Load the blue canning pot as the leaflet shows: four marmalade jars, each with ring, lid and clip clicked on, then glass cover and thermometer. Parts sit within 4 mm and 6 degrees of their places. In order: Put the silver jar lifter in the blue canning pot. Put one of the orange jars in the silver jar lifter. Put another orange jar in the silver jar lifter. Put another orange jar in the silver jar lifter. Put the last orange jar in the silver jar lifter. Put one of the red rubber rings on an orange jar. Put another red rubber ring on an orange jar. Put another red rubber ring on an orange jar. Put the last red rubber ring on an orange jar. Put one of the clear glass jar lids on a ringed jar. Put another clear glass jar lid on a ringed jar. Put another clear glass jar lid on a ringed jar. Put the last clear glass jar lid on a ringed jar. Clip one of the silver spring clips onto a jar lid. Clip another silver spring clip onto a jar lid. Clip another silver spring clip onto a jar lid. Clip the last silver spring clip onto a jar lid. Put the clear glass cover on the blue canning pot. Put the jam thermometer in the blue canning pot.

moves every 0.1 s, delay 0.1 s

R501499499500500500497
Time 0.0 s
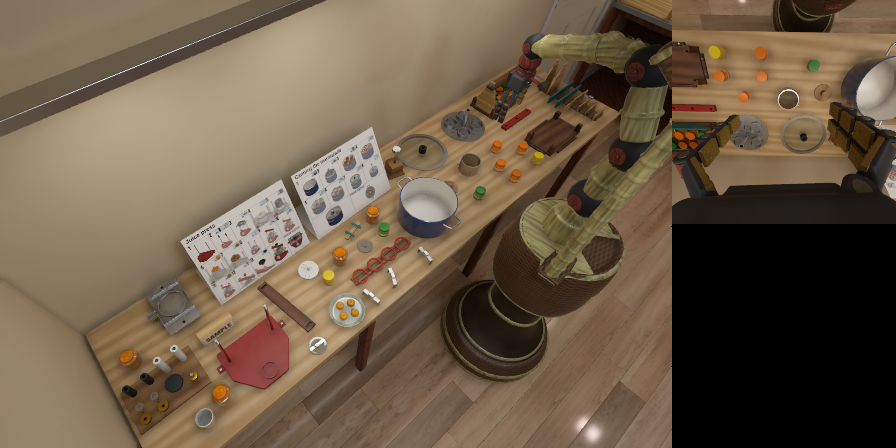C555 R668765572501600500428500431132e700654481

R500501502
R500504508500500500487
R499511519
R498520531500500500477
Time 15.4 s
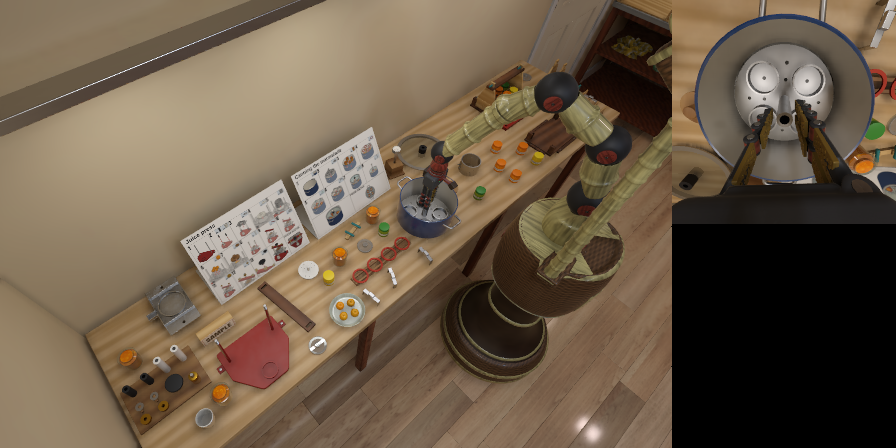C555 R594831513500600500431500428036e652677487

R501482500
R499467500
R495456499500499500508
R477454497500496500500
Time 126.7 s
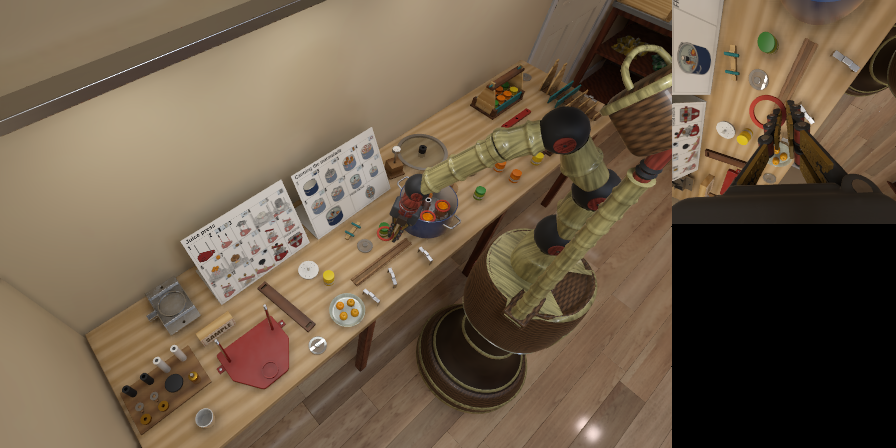C555 R555805462485599504592515464007e637663436

R540488555501494498500
R541492555501494498500
R542496554502494498500
R543498554502494498500
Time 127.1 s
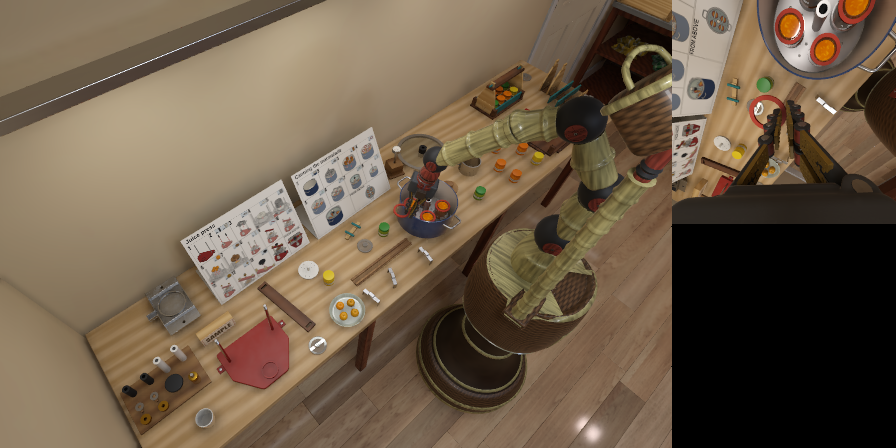C555 R572802485486599503595514473007e646661441

R543499554501494498500
R543499554501493499500
R543500554501493499500
R543501554501494498500
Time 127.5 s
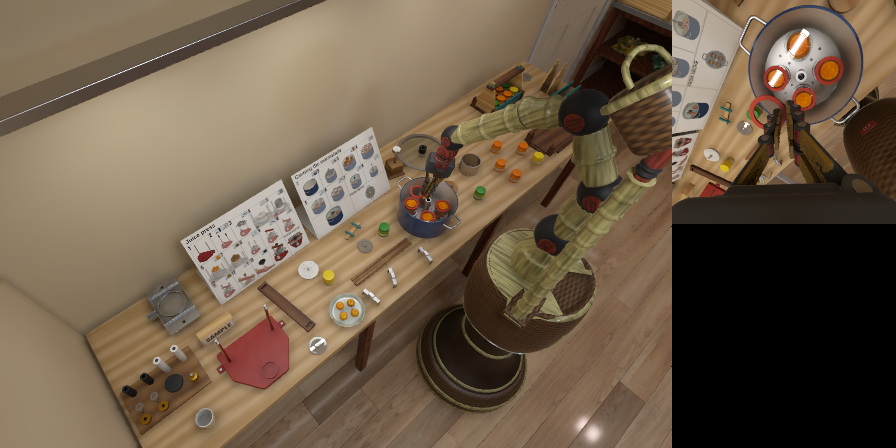C555 R590802508486599501598514483007e650661449

R541506552501494498500
R532524544502495498500
R522543533502496499500
R509552518501498499500
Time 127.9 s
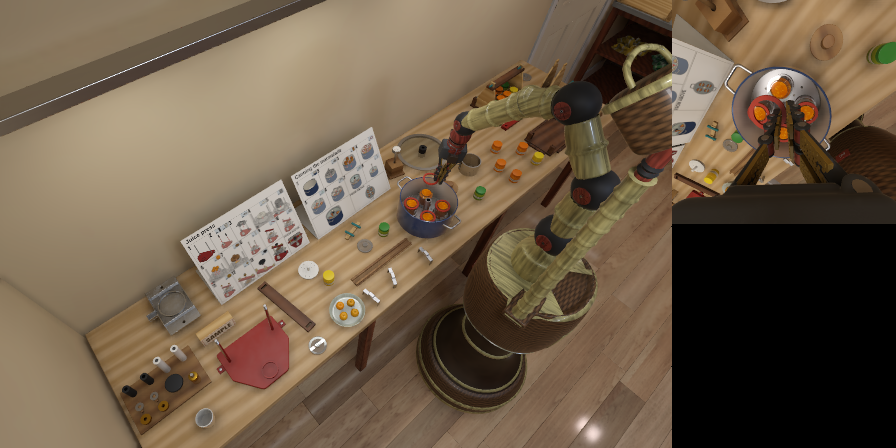C555 R604812526488599500599512490007e648667463

R500549506
R497536500
R498521498
R500509498
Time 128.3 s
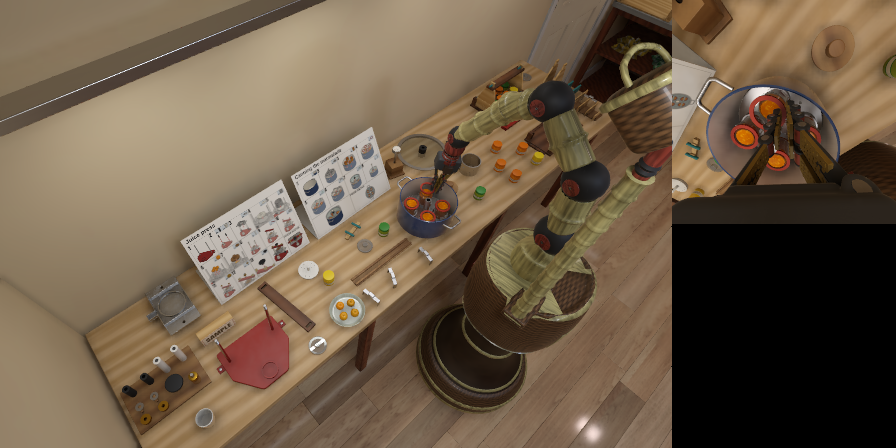C555 R603828528489599500599511491007e643675473

hold
hold
R500499500
hold
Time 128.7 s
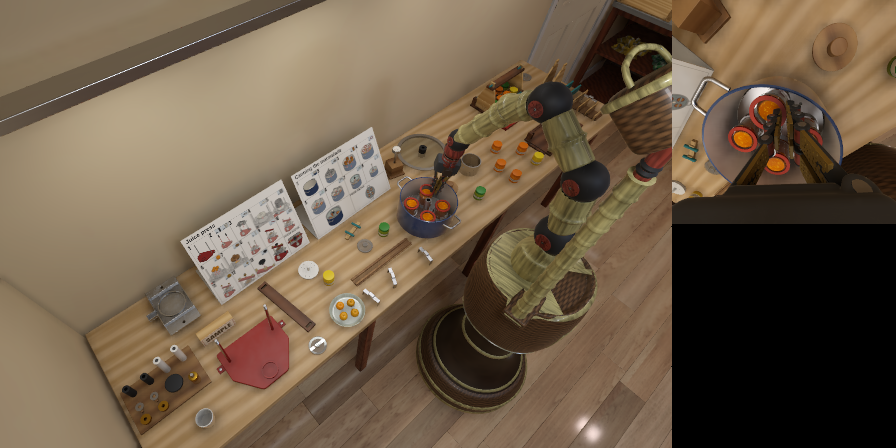C555 R603829528488599501599512491007e642676473

hold
hold
R500499499
hold
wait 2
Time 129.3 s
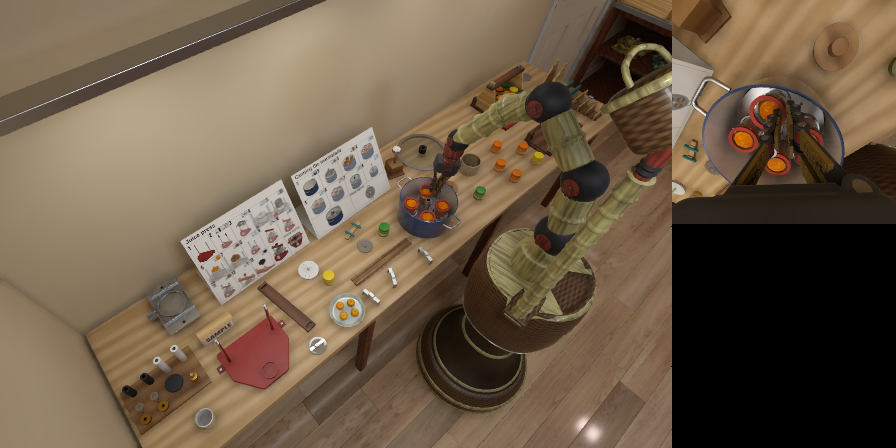C555 R603829528488599501599512491007e642676473

hold
R501498499
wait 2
R501500498
R501501497
R501502498
R501502499
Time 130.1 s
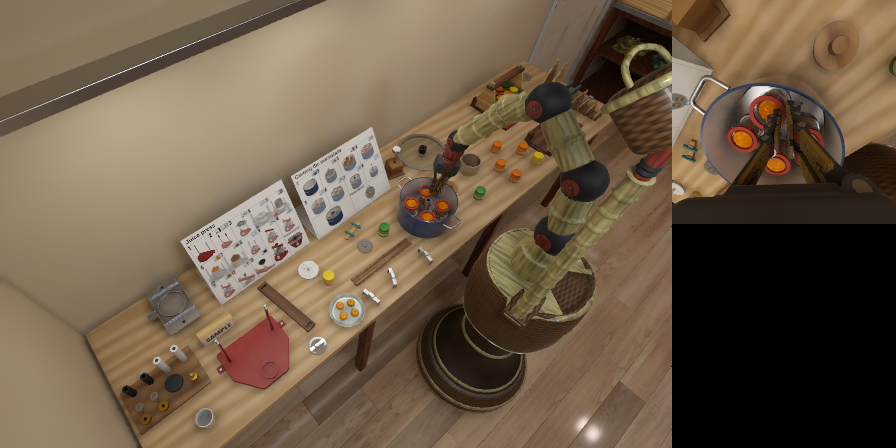C555 R603830527488599501599512491007e642676474

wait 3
R501499499
hold
hold
R501499499
